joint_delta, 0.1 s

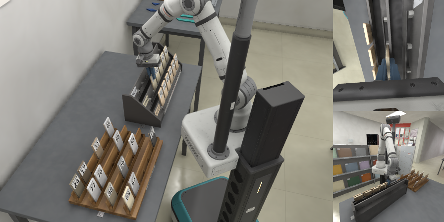R joints -31 31 108 -6 52 72, 470 226 160, -12 -16 -98, 59 78 -21, 6. Torso joints 591. Base. Camera -706 648 1113, 66 -28 -69, -38 -92 1

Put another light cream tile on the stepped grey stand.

R498498501495499506516 B500500500
